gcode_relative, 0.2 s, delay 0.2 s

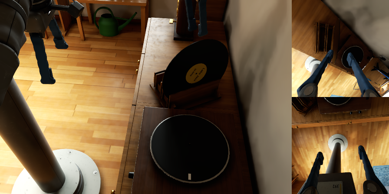R 327 -94 418, 0 0 -100, 9 -100 0, 124. L 710 188 362, 22 -19 -96, 46 -84 28, 50. Camera 618 -581 850, -7 67 -74, 99 11 0

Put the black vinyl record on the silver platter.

T2 G91 G1 X3.0 Y-0.4 Z-20.2 A4.6 B2.6 C1.0 S26.2
